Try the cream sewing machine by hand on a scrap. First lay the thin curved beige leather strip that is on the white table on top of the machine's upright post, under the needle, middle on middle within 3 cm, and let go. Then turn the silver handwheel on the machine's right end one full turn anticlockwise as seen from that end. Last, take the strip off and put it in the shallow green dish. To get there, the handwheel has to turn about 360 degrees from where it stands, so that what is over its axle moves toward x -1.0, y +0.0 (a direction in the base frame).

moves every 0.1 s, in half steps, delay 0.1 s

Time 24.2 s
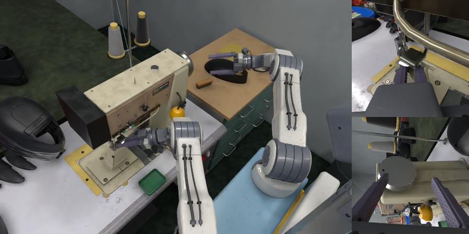C549 R552687496404526512526597497080e601633426 L456732411408539503503500600010e517650362

L498496499500500500496
hold
L497496496
hold
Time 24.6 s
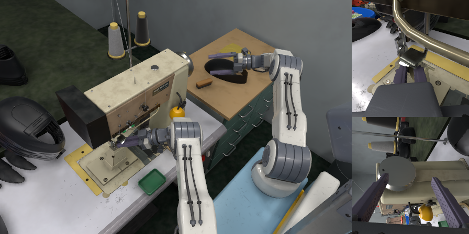C549 R552687496404526512526597497080e601633426 L456732411408539503503501600010e517650362

hold
hold
L497496496503498499503
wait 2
L498496499502500501495
hold
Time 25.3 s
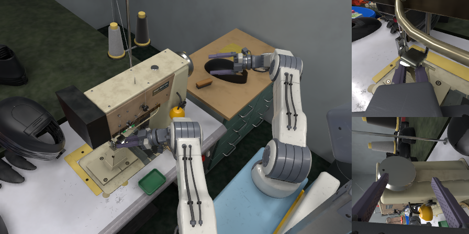C549 R552687496404526512526597497080e601633426 L456732411408539502503500600013e517650362

hold
L498496495501500498500
hold
hold
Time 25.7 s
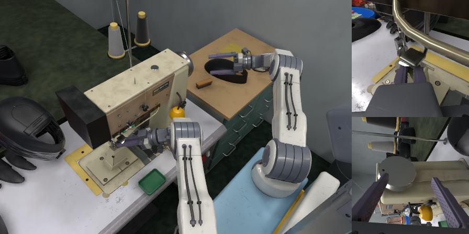C549 R552687496404526512526597497080e601633426 L456732411408539503503500600009e517651362

hold
L498494495502498501504
hold
hold
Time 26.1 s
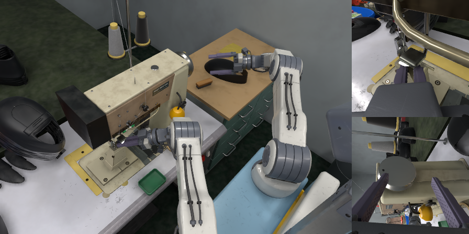C549 R552687496404526512526597497080e601633426 L456732411408539503503501600011e517650362

L498496499500500500495
hold
hold
hold
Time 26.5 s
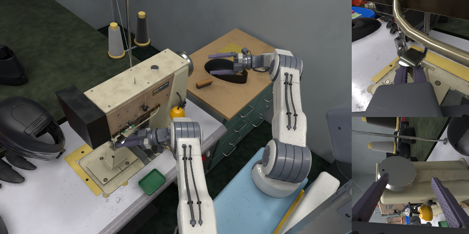C549 R552687496404526512526597497080e601633426 L456732411408539503503501600009e517651362

hold
L498496495503500499504
hold
hold
hold
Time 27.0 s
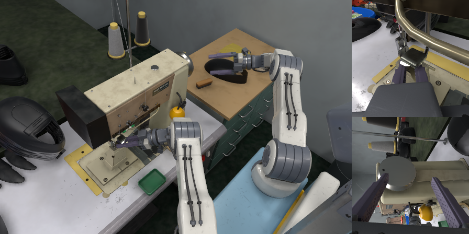C549 R552687496404526512526597497080e601633426 L456732411408539503503500600014e517650362

L498496499500500500496
hold
hold
hold
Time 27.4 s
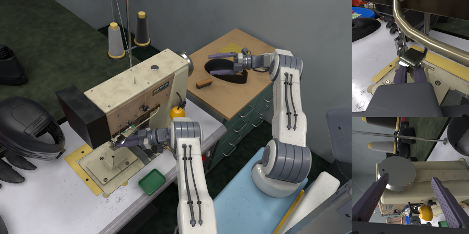C549 R552687496404526512526597497080e601633426 L456732411408539503504501600010e517650362

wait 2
L498496495503498499503
hold
L498496499503500499496
hold
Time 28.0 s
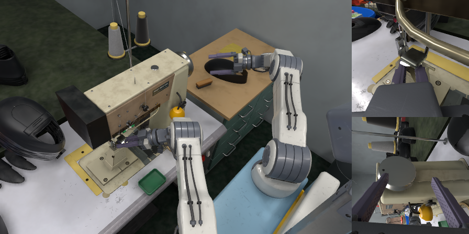C549 R552687496404526512526597497080e601633426 L456732411408539503503500600013e517650362

L497496496500500500500
hold
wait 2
L497496496500498500505
hold
